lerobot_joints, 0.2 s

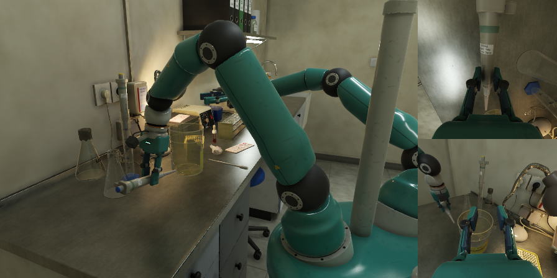R joints -21 58 59 78 59 62, 607 213 1166, 5 100 -5, 99 -4 15, 40. L joints 27 11 106 -35 55 -59, 382 472 985, -4 19 -98, 78 62 9, 22. Torso joints 542. Camera -384 580 1343, 89 -34 -30, -36 -93 -1
{"right_j1.pos": -21.3, "right_j2.pos": 58.2, "right_j3.pos": 58.6, "right_j4.pos": 78.2, "right_j5.pos": 59.0, "right_j6.pos": 61.6, "right_grip.pos": 42, "left_j1.pos": 26.6, "left_j2.pos": 11.1, "left_j3.pos": 106.1, "left_j4.pos": -35.2, "left_j5.pos": 55.4, "left_j6.pos": -59.1, "left_grip.pos": 23, "t1.pos": 542.3}

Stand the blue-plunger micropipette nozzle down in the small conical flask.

{"right_j1.pos": -21.3, "right_j2.pos": 58.1, "right_j3.pos": 58.8, "right_j4.pos": 78.3, "right_j5.pos": 58.9, "right_j6.pos": 61.5, "right_grip.pos": 42, "left_j1.pos": 21.8, "left_j2.pos": 10.0, "left_j3.pos": 107.2, "left_j4.pos": -45.2, "left_j5.pos": 57.6, "left_j6.pos": -54.4, "left_grip.pos": 0, "t1.pos": 542.3}
